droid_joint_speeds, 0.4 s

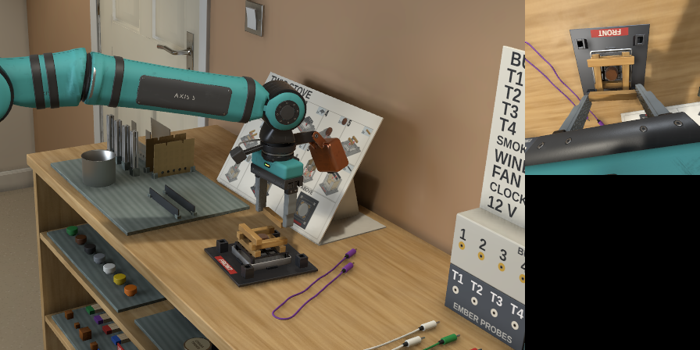R joints 35 5 95 0 80 -20, 590 -377 106, 0 0 -100, 27 96 0, 79. Base. Camera -669 -1295 795, 74 56 -36, 62 -79 4

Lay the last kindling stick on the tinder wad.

[0.00, 0.00, 0.01, 0.00, -0.01, 0.00, 0.38, 0.000, 0.000, 0.000]
